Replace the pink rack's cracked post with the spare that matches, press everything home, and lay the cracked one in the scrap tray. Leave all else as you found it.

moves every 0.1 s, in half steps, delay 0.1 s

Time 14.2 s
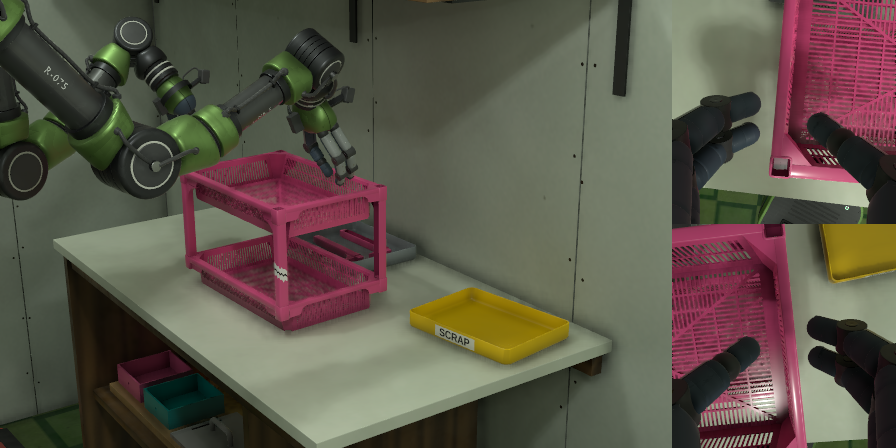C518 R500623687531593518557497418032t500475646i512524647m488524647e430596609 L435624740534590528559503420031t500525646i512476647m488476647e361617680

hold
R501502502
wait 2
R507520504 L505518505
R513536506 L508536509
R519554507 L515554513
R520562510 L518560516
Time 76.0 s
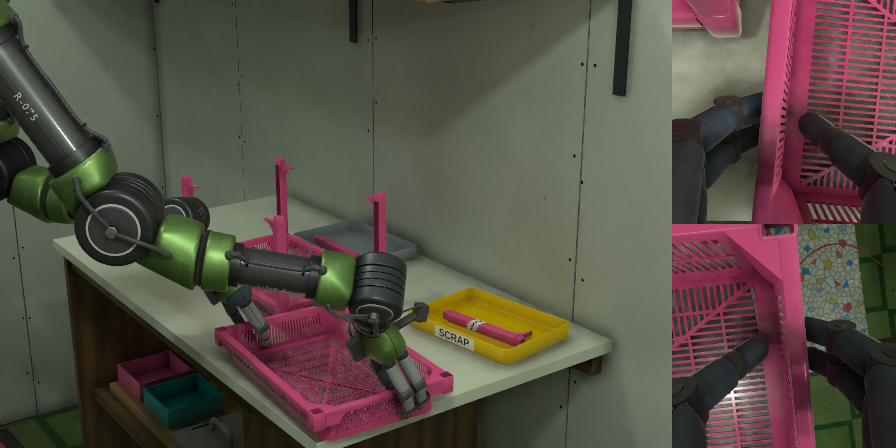C518 R525683591533593514548496413015t500484646i512515647m488516647e433605569 L468683651537590525550503414013t500516646i512486647m488485647e357617678

Rt500506500i500494500m500495500 Lt500494500i500507499m500506500
Rt500506500i500494500m500495500 Lt500494500i500507499m500506500
Rt500506500i500494500m500495500 Lt500494500i500507500m500506500
Rt500506500i500494500m500495500 Lt500494500i500501500m500506500
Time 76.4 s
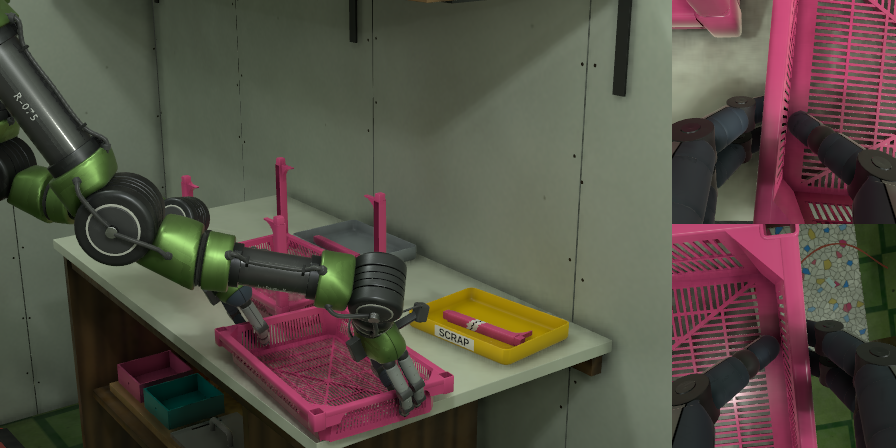C518 R525683591533593514548496413004t500490646i512510647m488512647e433605569 L468683651537590525550503414001t500510646i512492647m488491647e357617678

R499498502t500505500i500499499m500495500 L500498500t500497499i500503499m500503499
R501484502t500501500m500495500 L500484500t500492496i500508496m500506497
R501468502t500504498i500494498m500498499 L499468502t500487492i500513493m500510494
R501458502t500510495i500488496m500493497 L499458502t500485491i500514493m500511494
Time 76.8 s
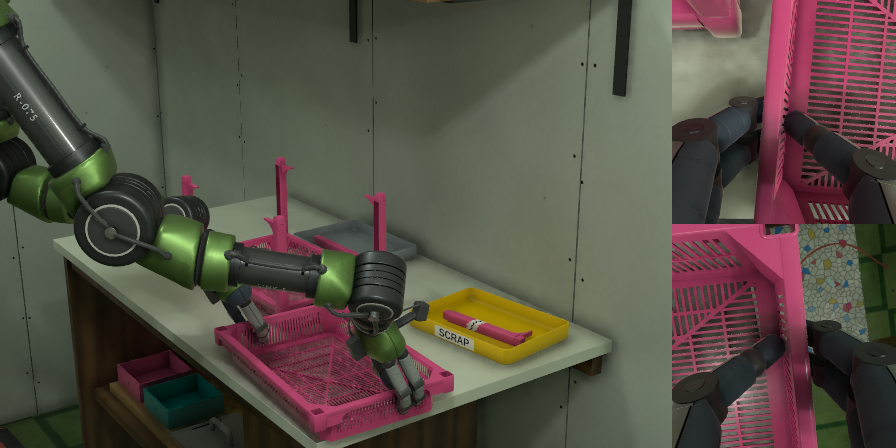C518 R525681591533593514549496413000t500492646i512509647m488508647e432605569 L468681651537590525551503414000t500508645i512492647m488493646e357617678

R499458502t500516491i500485494m500489494 L499460502t500485492i500515493m500511495
R498470501t500517491i500485493m500488494 L499472502i500514494
R499484502
hold
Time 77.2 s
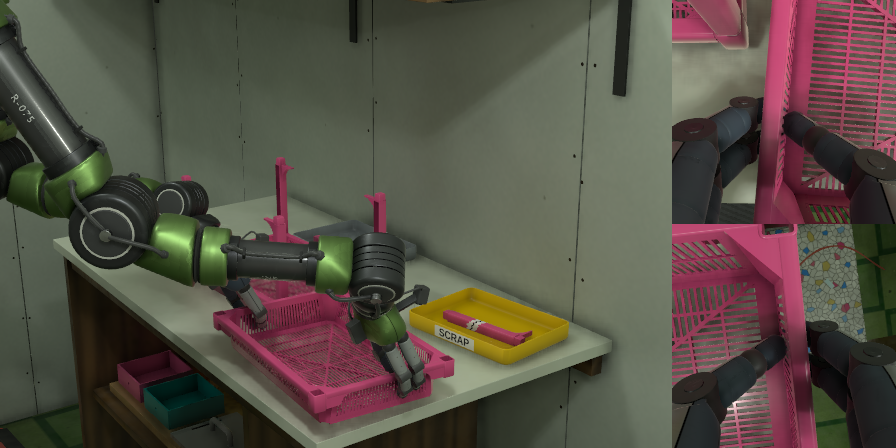C518 R525676591533593514548496413000t500494645i512508647m488507646e431606569 L468676651537590524551503414000t500507644i512492647m488494646e356617678

L501498502
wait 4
R499498502
hold
hold
hold
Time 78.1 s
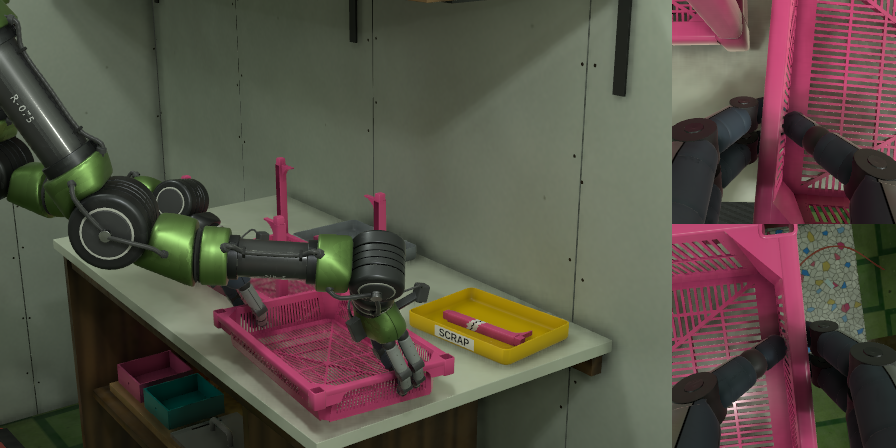C518 R525675591533593514548496413000t500494645i512508647m488507646e430606569 L468675651537590525551503414000t500507644i512493647m488494646e356617678

R507480504 L507482504
R515460506500498500500 L513462504t500486493i500515493
R526430510 L525432507
R534410512 L533410507500498500500
R540396513 L539394509
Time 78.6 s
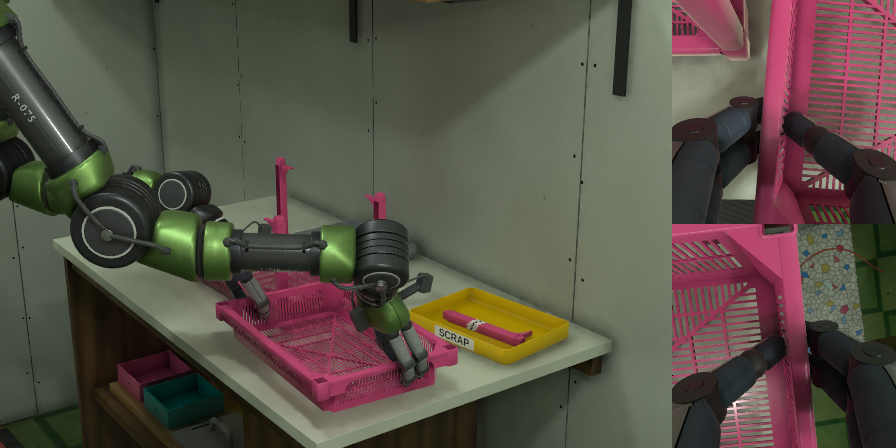C518 R527669592533593514549496413000t500494645i512508647m488507646e433605569 L470669651537590524551503414000t500507645i512493647m488494646e358617677

R544390514 L542388512
R544386514500498500500 L542386512500498500500
R544384514 L542386512
R544386514 L540384511
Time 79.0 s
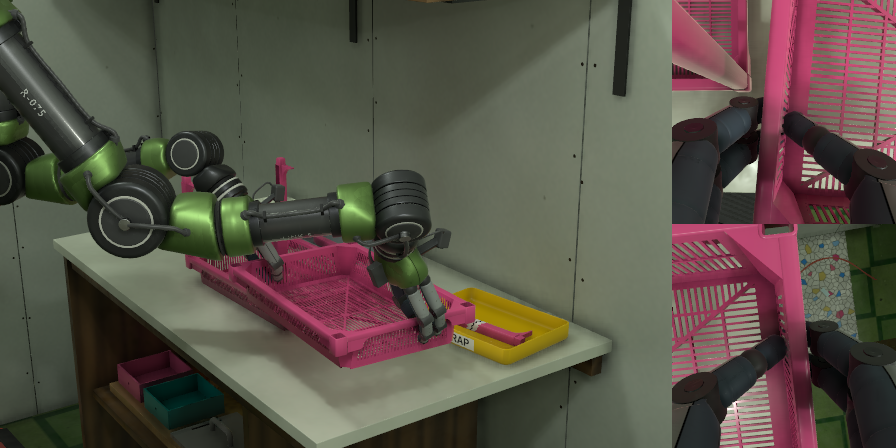C518 R535649594533593515549496413000t500494645i512508647m488507646e439601570 L477649653537590525552503414000t500507644i512493647m488494646e366617675

R542386520500498500500 L540386513
R534390533 L532388528500498500500
R523396550500496500500 L519398543
R502418575 L499418568500496500500
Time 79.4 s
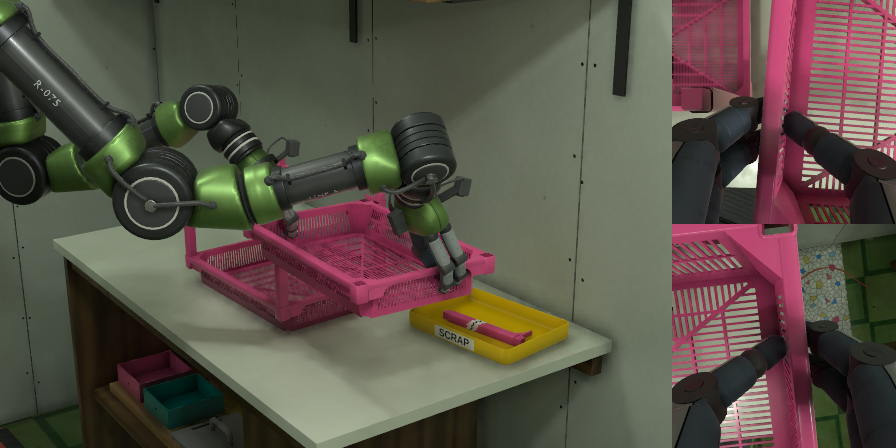C518 R541633597533593515550496414000t500494645i512508647m488507646e447595572 L482633655537590525552503415000t500507644i512493647m488494646e376616674

R483440595500496500500 L479442588
R465466609 L462466604
R457484617500496500500 L452484609500498500500
R450494617 L446496609502496501500
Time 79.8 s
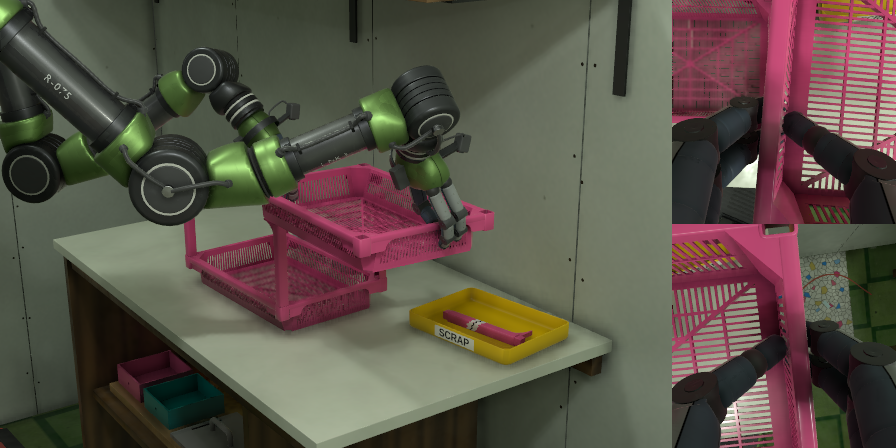C518 R539624611533593515552496414000t500494645i512508647m488507646e447594578 L479624668536590525553502416000t500507644i512493647m488494646e374616676

R450498617500496500500 L446500609
R450500617 L446502609
R450502617502496501500 L446502609501498498500t500486494i500516492m500510496
R450502617502496499500 L446502609501496498500
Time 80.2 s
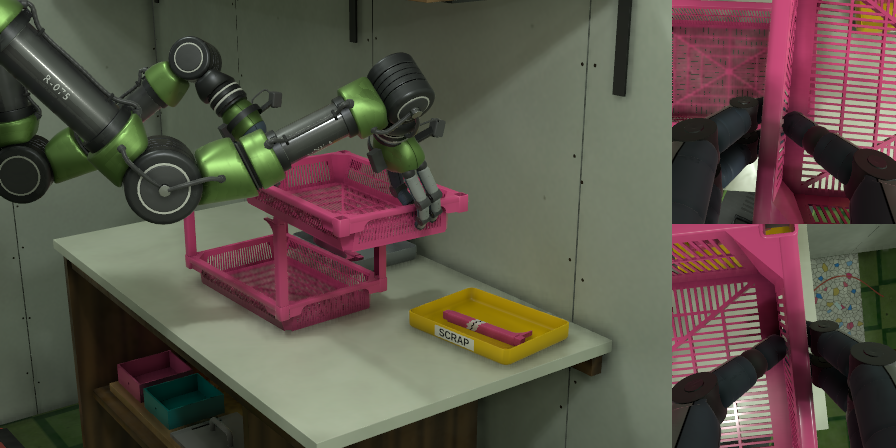C518 R531624629533593516553496415000t500494645i512508647m488508646e443597586 L471624686536589527555503416000t500507644i512493647m488494646e367617678

R448502618 L444504609
R448500618501496498500 L444502609
R448500618500496500500 L444504611502498501500
R450502619 L446502611502496501500
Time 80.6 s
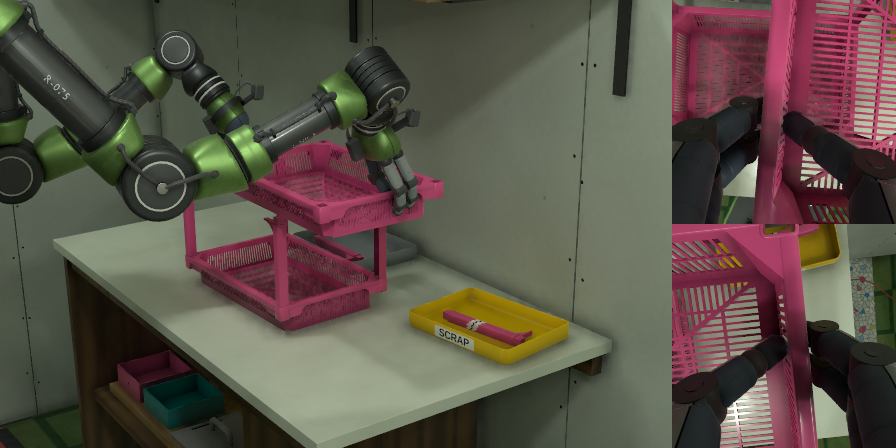C518 R522624650533593517555496416000t500494645i512508647m488508646e439597593 L461624705536589527556502417000t500507645i512492647m488493646e362617677

R450502617502496501500t500514493i500484493m500488494 L448504610
R450502617 L446504609500496500500
R450500617502496501500 L446504609
R450500619500496500500 L446502609500496500500
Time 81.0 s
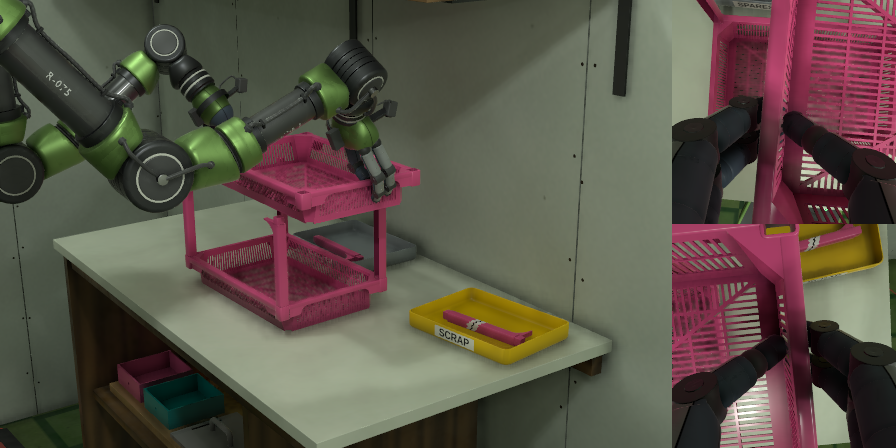C518 R515624668532593518556496417000t500494645i512508647m488508646e436596601 L453624722536589528558503419000t500507645i512492647m488493646e362617678

R452502619 L448504610
R453508615501496498500 L449510606
R456520604 L454522597502498501500
R469540574 L466542569
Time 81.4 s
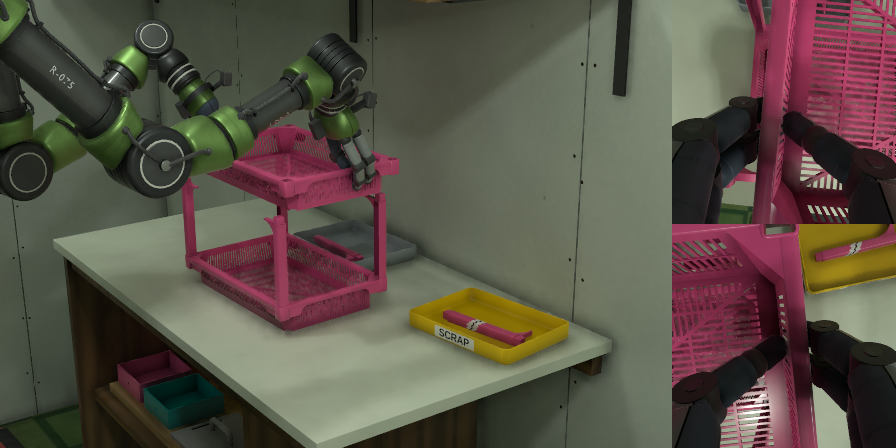C518 R508624684533593518557496418000t500494645i512508647m488508646e434594609 L445624737535589529559503419000t500507645i512492647m488493646e365617681

R481556545 L480558540
R492560521 L493562517
R498552506 L499554504
R501534502 L502536501
